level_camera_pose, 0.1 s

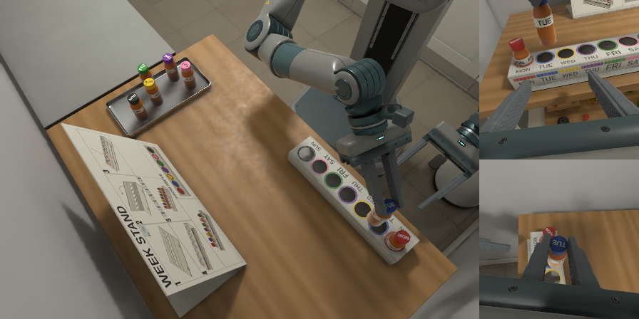R 269 666 224, 30 67 -68, -91 0 -41, 29. L 359 770 301, -75 44 -50, -56 0 83, 96. Base. Camera 835, -5 89 45, 100 5 0
R567666306530567432409500459029 L590692325425544450444500583096 B500500500

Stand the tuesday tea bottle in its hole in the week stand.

R572671303531567432409500458012 L590692325426544450444501583096
